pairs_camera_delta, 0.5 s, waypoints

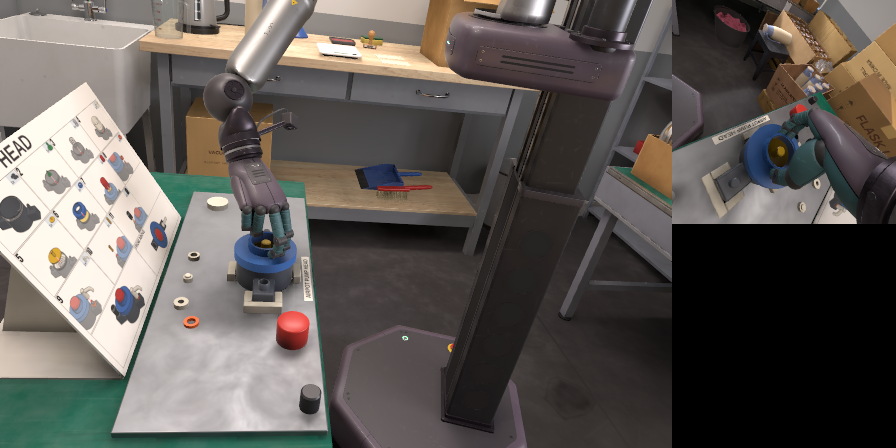R -115 27 798, -12 86 49, 60 46 -66, 51, tips 12 13 124, 24 79 125, 7 79 125, -10 43 56, -22 42 51. Camera 512, 12 -86 -49

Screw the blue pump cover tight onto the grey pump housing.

position x=-1 y=+2 z=+1 rotation rx=-0.4 ry=+0.4 rz=+0.6 grip=+9 thumb thumb_x=+0 thumb_y=-5 thumb_z=+0 index index_x=+0 index_y=+5 index_z=+0 middle middle_x=+0 middle_y=+5 middle_z=+0 ring ring_x=+0 ring_y=+0 ring_z=+0 little little_x=+0 little_y=+0 little_z=+0
